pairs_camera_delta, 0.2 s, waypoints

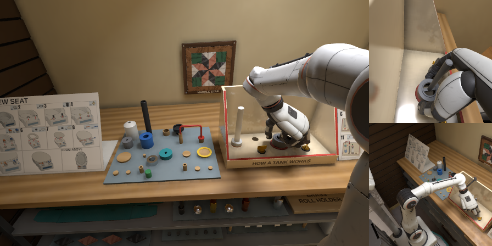R 377 60 727, 7 63 78, 92 25 -29, 58, tips 22 28 176, 34 106 178, 9 108 178, -14 58 85, -31 57 77. Base. Camera 531, -5 -84 -54

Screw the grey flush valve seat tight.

position x=+1 y=-1 z=-2 rotation rx=-0.7 ry=-19.9 rz=-12.7 grip=+3 thumb thumb_x=+0 thumb_y=-1 thumb_z=+0 index index_x=+0 index_y=+1 index_z=+0 middle middle_x=+0 middle_y=+1 middle_z=+0 ring ring_x=+0 ring_y=+0 ring_z=+1 little little_x=+1 little_y=+0 little_z=+1 | base forward=+0 left=+0 turn_left=+0.0
